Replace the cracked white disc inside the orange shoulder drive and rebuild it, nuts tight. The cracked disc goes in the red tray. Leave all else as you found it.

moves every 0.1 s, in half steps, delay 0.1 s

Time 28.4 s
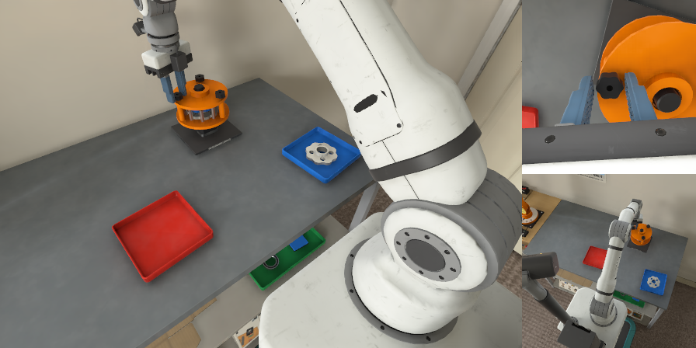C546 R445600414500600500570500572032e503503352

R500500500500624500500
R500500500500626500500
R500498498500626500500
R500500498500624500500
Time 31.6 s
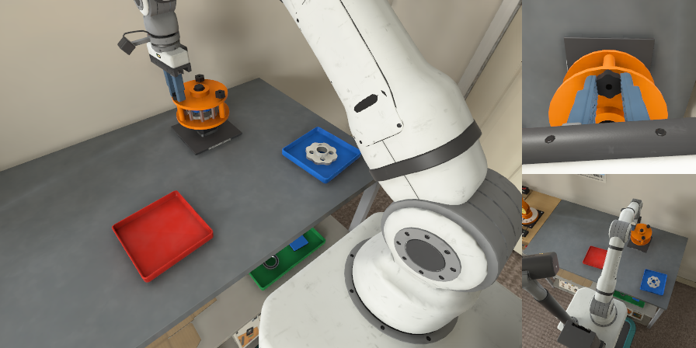C546 R445600414500600500417500555023e503503352

R498498498500376500500
R498498498500374502500
R498498498500384502510
R498498498500430500509
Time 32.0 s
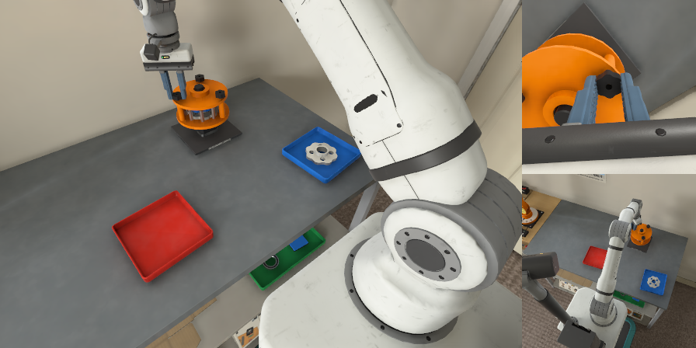C546 R445600414500600500404500473023e503503352

R498498498500488500500
R498498498500552502500
R500500500500594502500
R502500500500616500500
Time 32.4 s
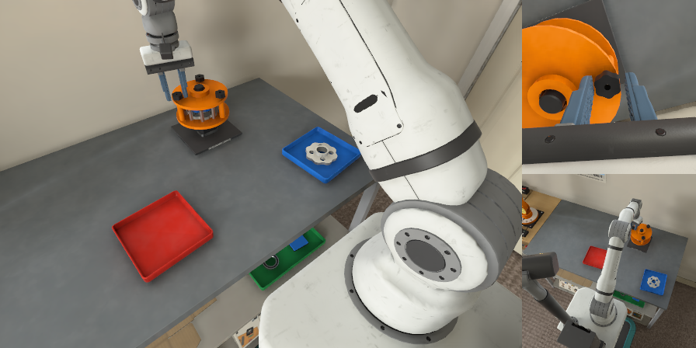C546 R445600414500600501406500467032e503503351

R502500500500618500500
R500500500500618500500
R500500500500620500500
R500500498500620500500
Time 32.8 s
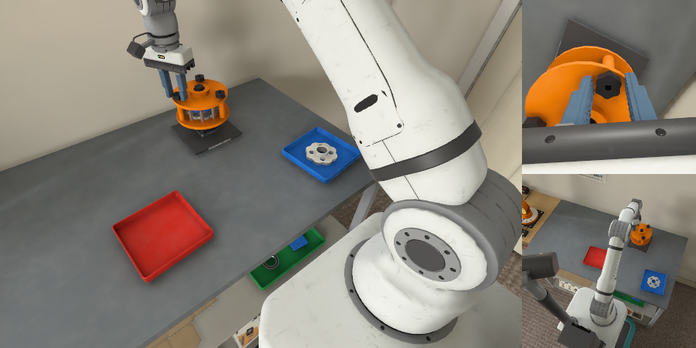C546 R445600414500600500416500554032e503503351

R500500498500620500500
R500498500500618500500
R500500500500620500500
R500500500500620500500
